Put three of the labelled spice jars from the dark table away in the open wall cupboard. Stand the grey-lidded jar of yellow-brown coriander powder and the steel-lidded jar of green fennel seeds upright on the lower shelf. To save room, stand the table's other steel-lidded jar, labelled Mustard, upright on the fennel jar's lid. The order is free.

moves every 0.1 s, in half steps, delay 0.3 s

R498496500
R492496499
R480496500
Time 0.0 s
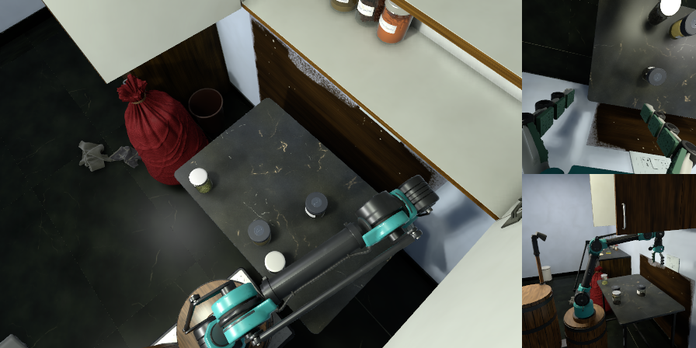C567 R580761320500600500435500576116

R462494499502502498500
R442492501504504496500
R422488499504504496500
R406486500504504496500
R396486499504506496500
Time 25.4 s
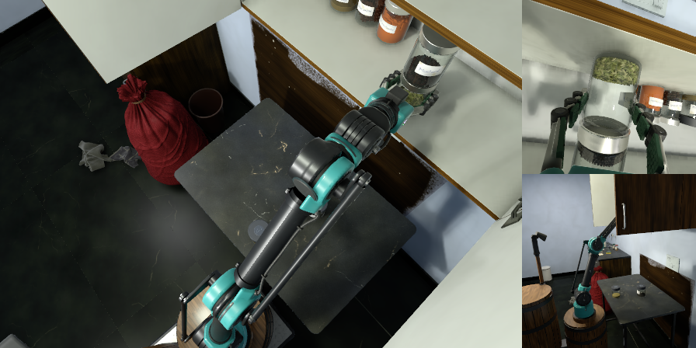C567 R578668375565535567428500570073

R498496498
hold
hold
hold
hold
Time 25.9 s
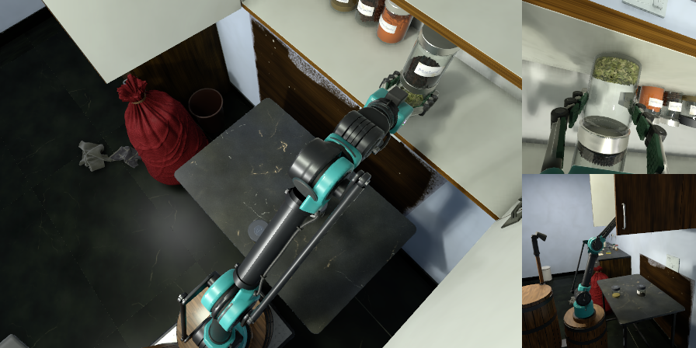C567 R578668375565536567428500570073

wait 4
R498496498500500500540
R498496498500500500540
R498496498500500500540
R498496498500500500540
R498498498500500500540
hold
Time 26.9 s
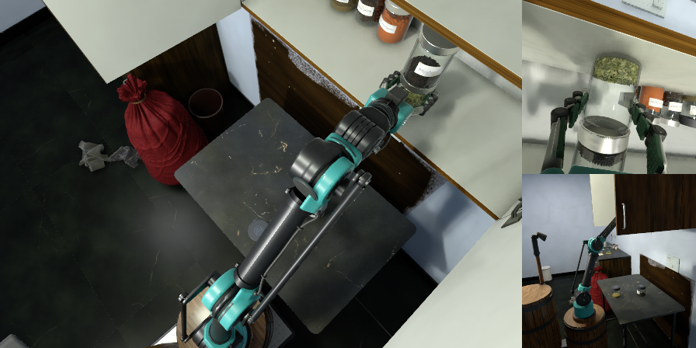C567 R578668375565536567428500570073

hold
hold
hold
hold
R494496497
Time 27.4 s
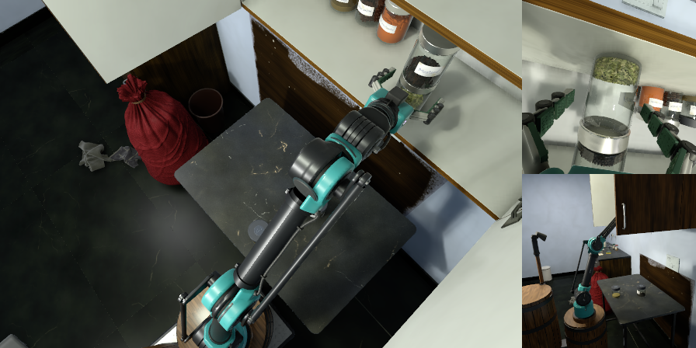C567 R578668375565536567428500570116

R489496491
R483498483
R474498474
R463496463
R452494452
R443494443
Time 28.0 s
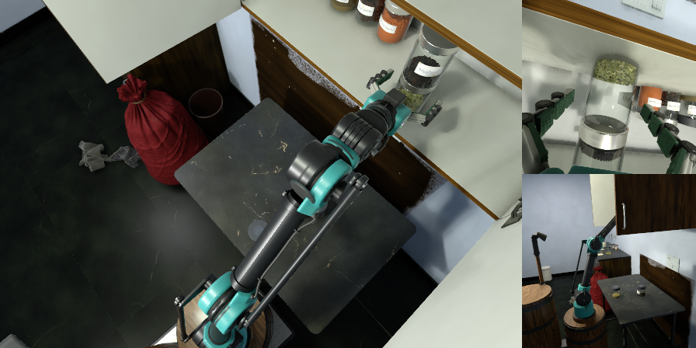C567 R576668373565536567428500570116

R436492437
R441492441
R447492448
R461494461
R474496474
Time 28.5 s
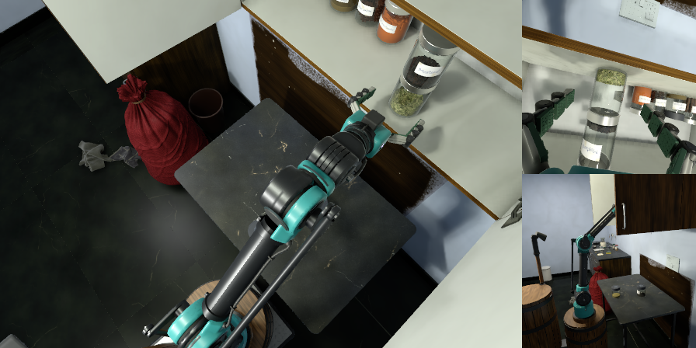C567 R562667359565535567428500570116

R487498487
hold
hold
R498496500
hold
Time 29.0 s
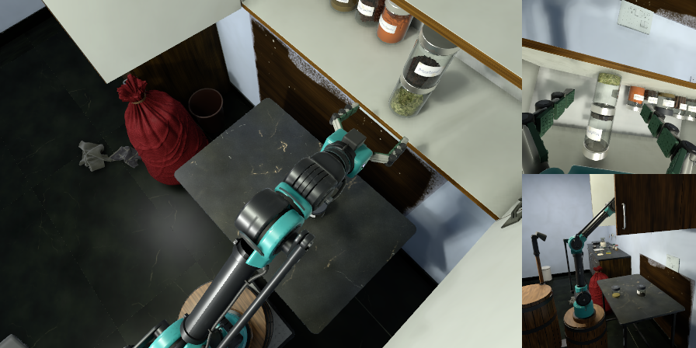C567 R555666351565536567428500570116

R496502498500502500500
R492510497
R482526496498506500500
R471546494498510502500
R459564493498512502500
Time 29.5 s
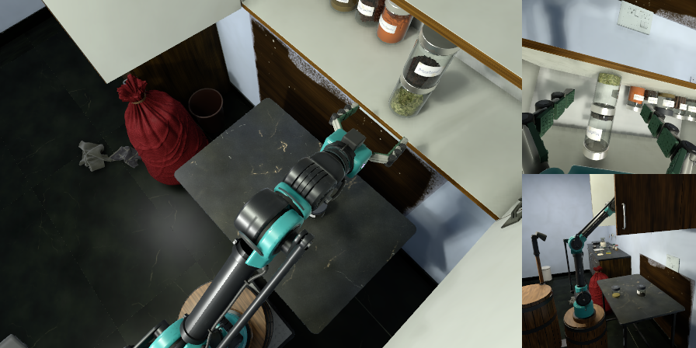C567 R554667351566536567429500570116

R451580492496514504500
R445588491496516504500
R445590489496516504500
R445592489497516506500
R445592491497516506500
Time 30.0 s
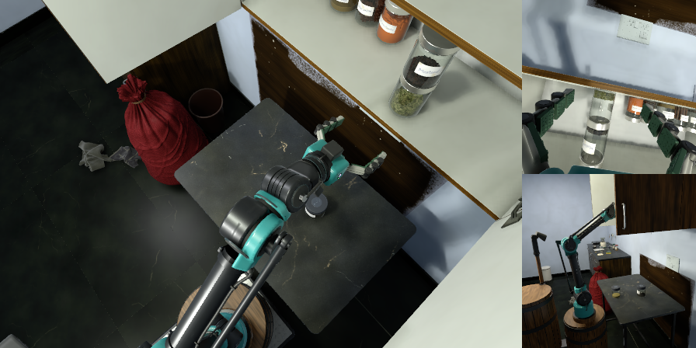C567 R546681350571538560435500576116

R445590491497518506500
R447590490497518506500
R447592490497516506500
R445592491497516506500
R445592491497516506500
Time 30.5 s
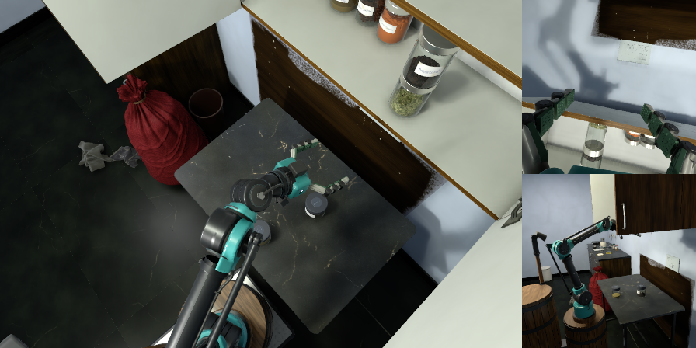C567 R531707347578541547449500586116

R445592491497516506500
R445592491497516506500
R445590493497516506500
R447592492497516508500
R447592492499516508500
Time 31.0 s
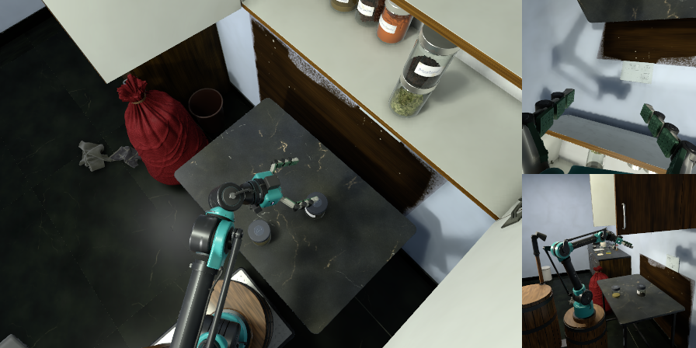C567 R515736344584545532464500593116

R445592493499518508500
R445592493497518508500
R445592493497516506500
R445592493499516506500
R445592493499518508500
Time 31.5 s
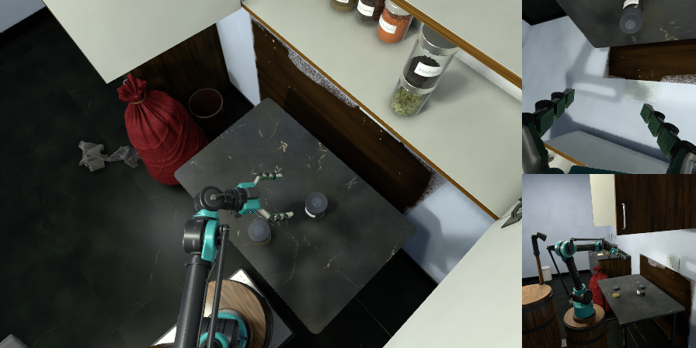C567 R502759342585548520478499598116

R447594492499518508500
R445594493499516508500
R445592493499516508500
R445592495499518508500
R445594495499518508500
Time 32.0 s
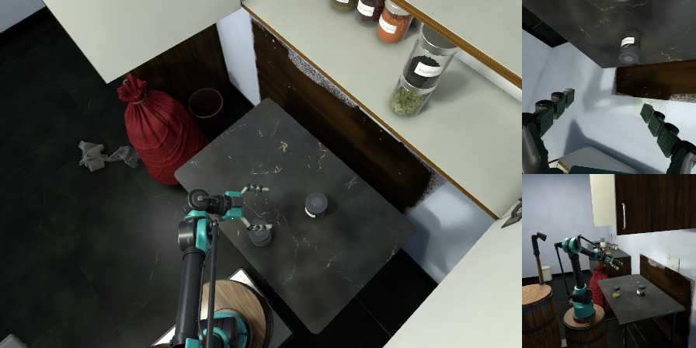C567 R487785339586551506494500600116

R445594495499518510500
R447590494501516510500
R451582494501514508500
R459568495499514506500
R472550498499510506500
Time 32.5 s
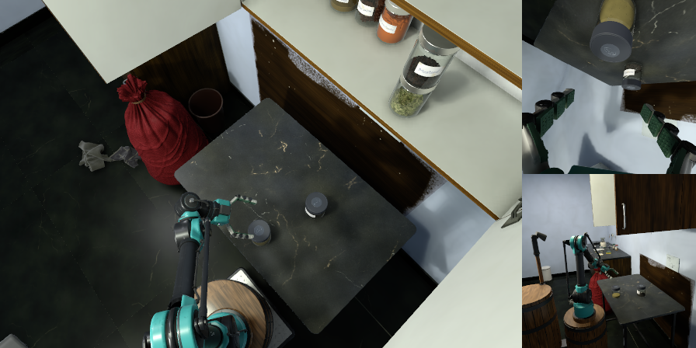C567 R471813336583556491511499599116

R482532500501506506500
R490516497500504504500
hold
hold
hold
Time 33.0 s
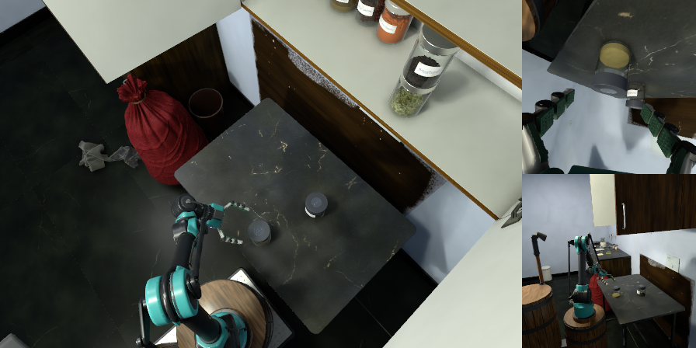C567 R463827335580558484520500598116

R500498500
hold
R502498500
hold
hold
hold
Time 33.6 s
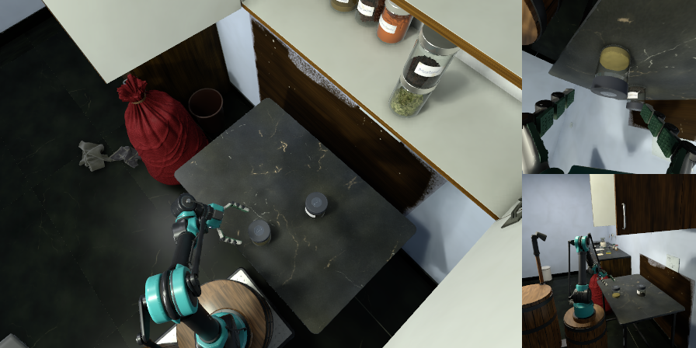C567 R462828335579559484520500598116

R508508497500500498500
R516520497500502496500
R530536495497502492500
R542548492497502488500
R545552492497502486500
R543548490497502486500
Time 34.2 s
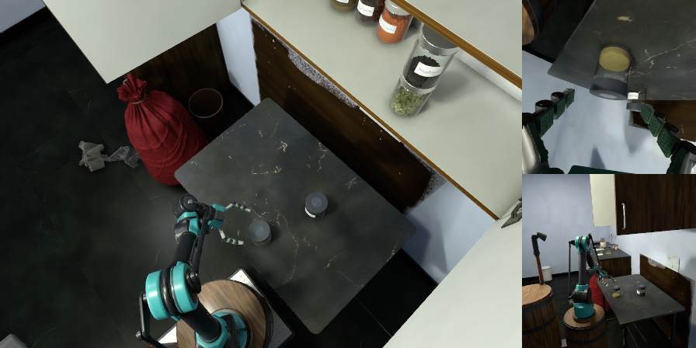C567 R465831335580557483521500598116

R537536491497500488500
R531526491497500490460
R522516494499500494460
R514508497500500496460
hold
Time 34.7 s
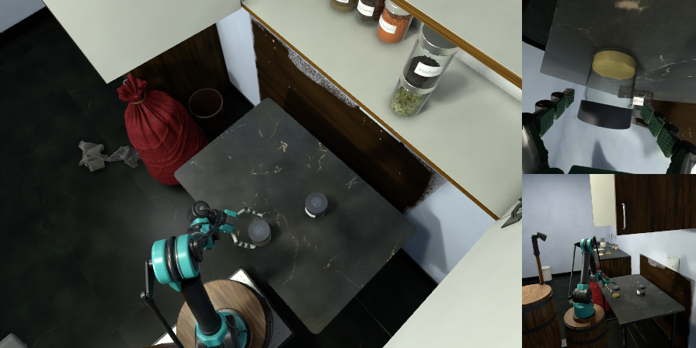C567 R477844333587546481522500598116

R502498498
R500498498500500500460
R500498498500500500460
R500498498500500500460
R500498498500500500490
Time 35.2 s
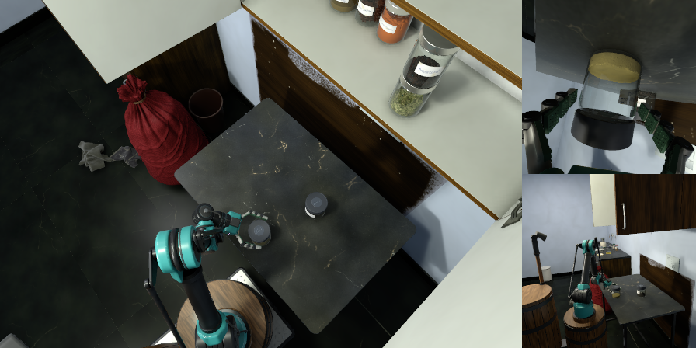C567 R479846332588544480522500598097

R500498498500500500490
R502498498500500500490
hold
hold
R504490498
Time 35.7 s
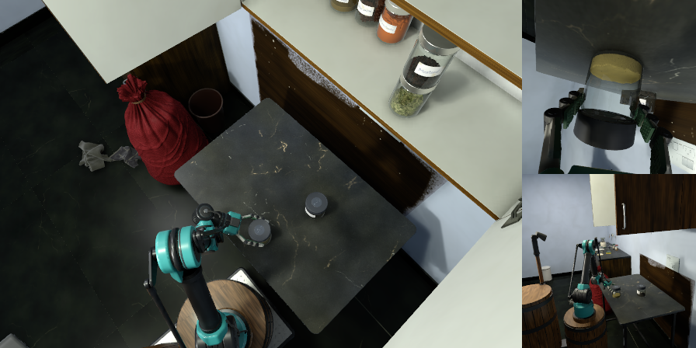C567 R479846332588544481522500598083

R508482497500498500500
R516466497500496500500
R524448496500494500500
R534430497500492500500
R542416496500488500500
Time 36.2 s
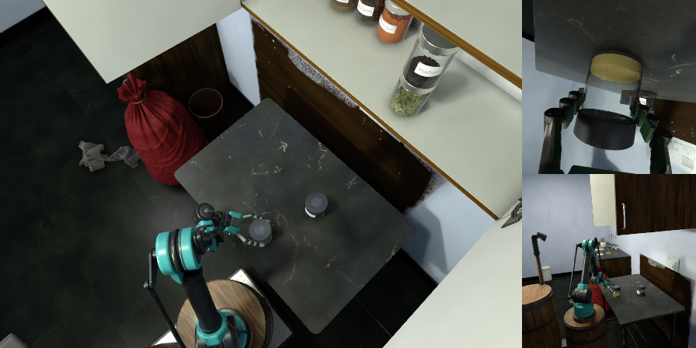C567 R481844333588544481521500598082

R546408494502486498500
R548402494502486498500
R548400494500486498500
R550400494500486496500
R550400496502486496500
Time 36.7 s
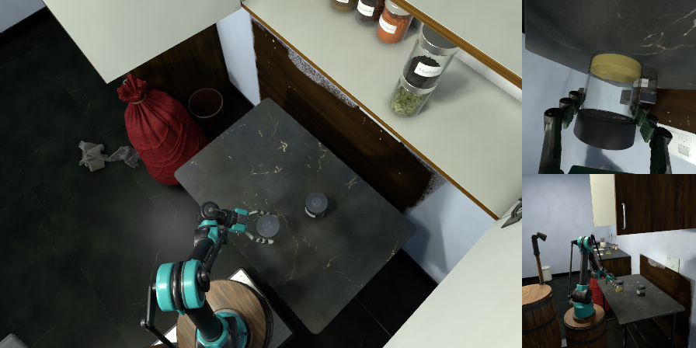C567 R491823332589545489512500599082

R548400496502486498500
R548400496500486498500
R548400496500486496500
R548400496500486496500
R548400496502486496500
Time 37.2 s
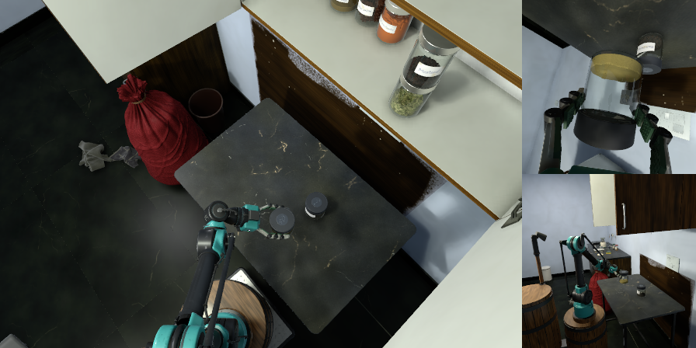C567 R505797331589545500500500600082

R550400498502486498500
R548400498500486498500
R548398496500488496500
R548398496502488496500
R548400498502486498500
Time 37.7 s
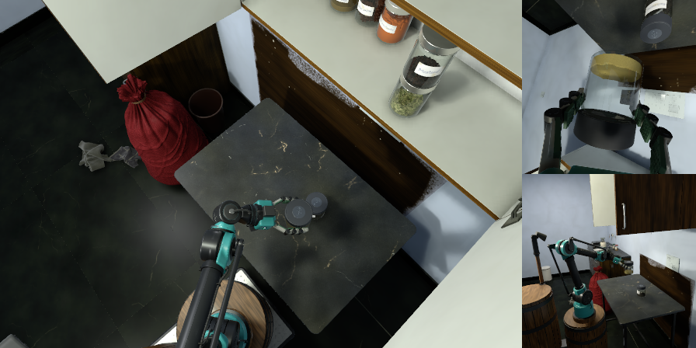C567 R518771330588545511488500599082

R548400496500486498500
R548400496500488498500
R548400498500488496500
R548400498502488496500
R548400496502488498500
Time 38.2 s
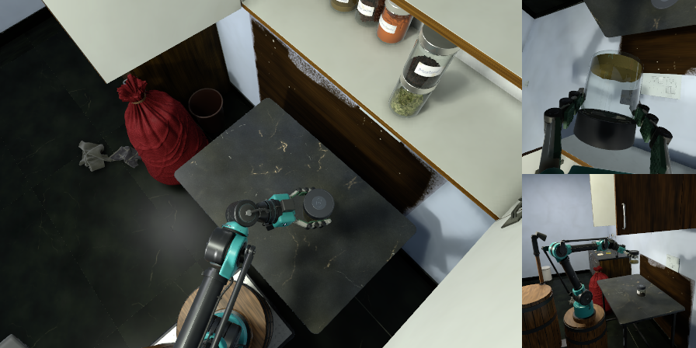C567 R532744330587545522476500597082

R548398496500488498500
R548400498500488498500
R548402498502488498500
R548400496502488496500
R548400496500488496500
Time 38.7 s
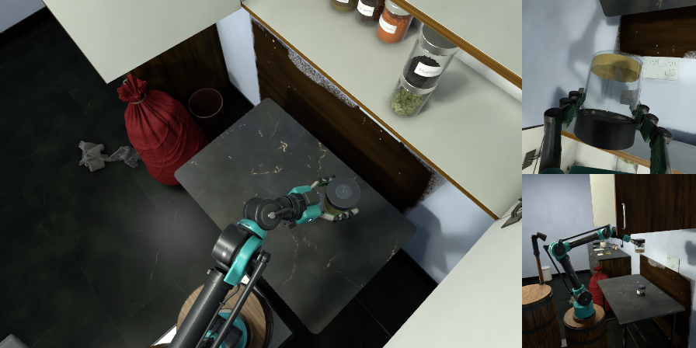C567 R544720329584545531466500594082

R548402496500488498500
R548402496502488498500
R548402496502488498500
R546404496500488498500
R544408496500488496500
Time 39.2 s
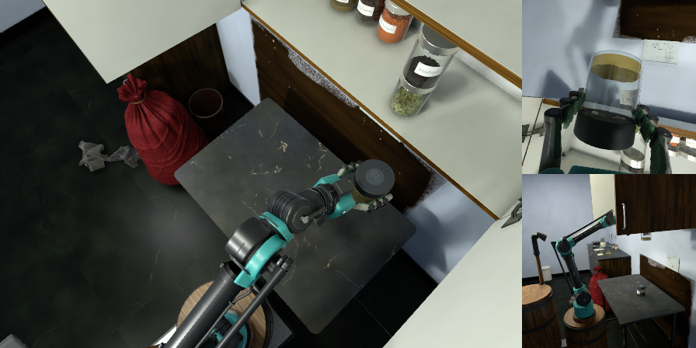C567 R559691328579545542454500589082

R538422495502490496500
R530438495502494498500
R518456498502496498500
R510474499
R504486498500498498500
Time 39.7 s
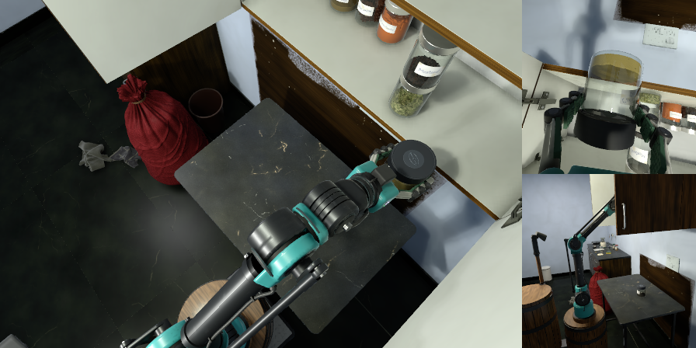C567 R571668328574545550444500583082

hold
R496496500
hold
hold
R506498505
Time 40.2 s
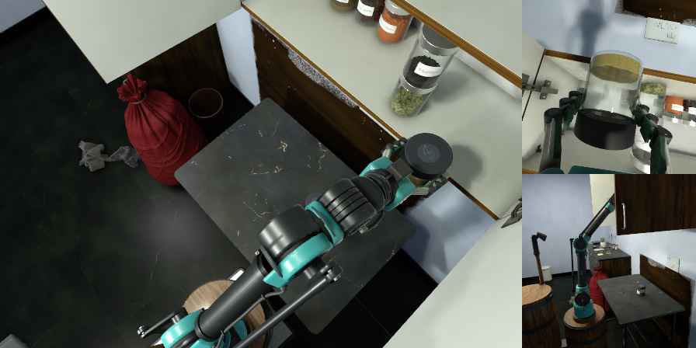C567 R573663327574544551443500582082

R519498514
R541498529
R558498541502500498500
R573502554
R579504558
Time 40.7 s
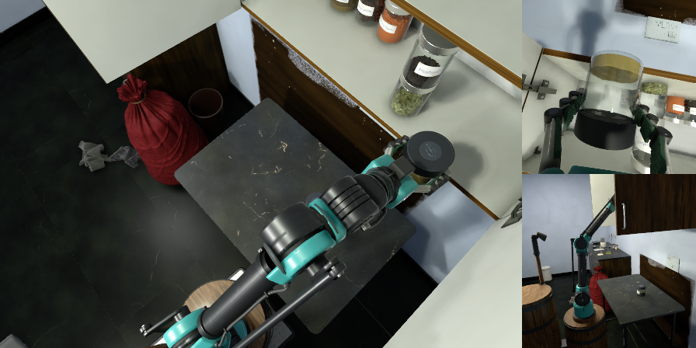C567 R576664330574544551443500582082

R573506552
R558506539502500498500
R536504525
R519504514
R504506506
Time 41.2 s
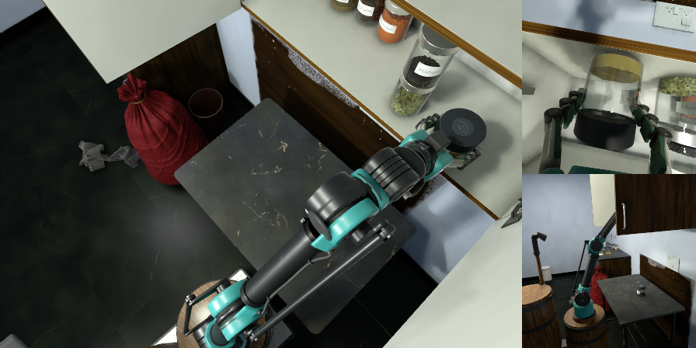C567 R595665343574544552443500582082

R496508500498500502500
hold
R496500498
hold
hold
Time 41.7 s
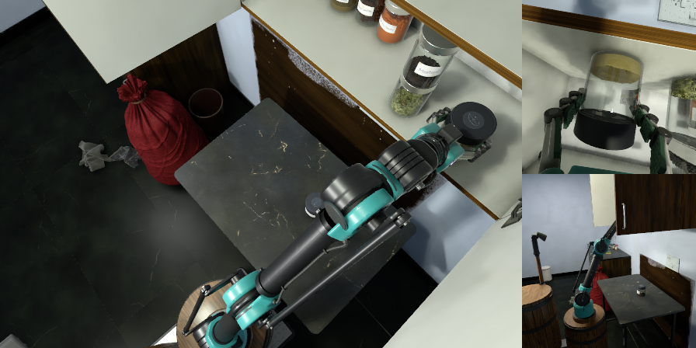C567 R600668347574543552443500582082

R498496500500500500500
hold
hold
R496496498
R496498498500500500533
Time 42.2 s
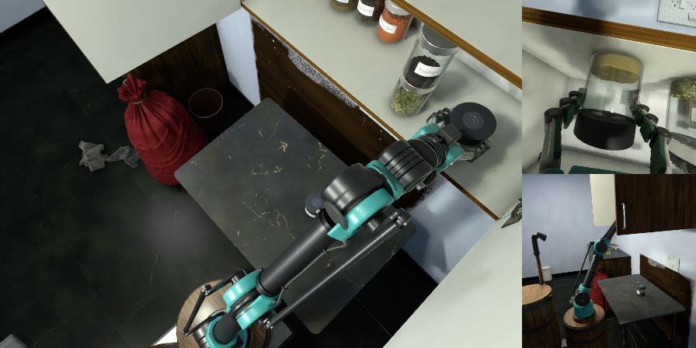C567 R600668347574543552443500582082

hold
hold
hold
hold
hold
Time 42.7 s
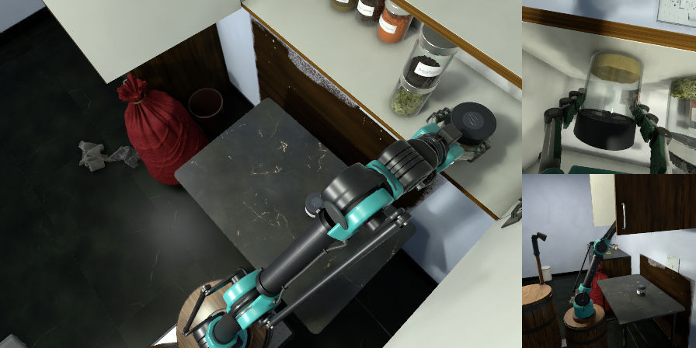C567 R600668347574543552443500582085

hold
R494496497
R487496491
R477496484
R464496477
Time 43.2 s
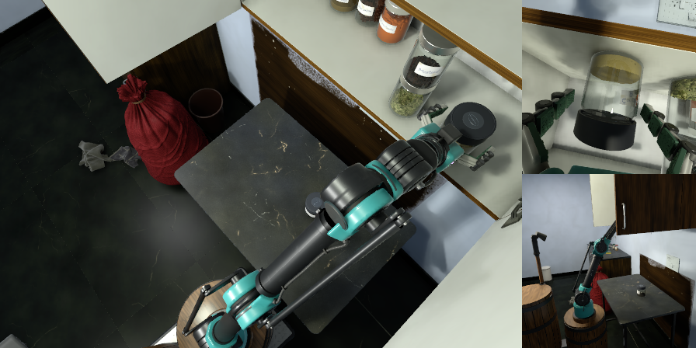C567 R600668347574543552443500582115

R451496468498500500500
R440494461
R430492454
R425492448
R432492452
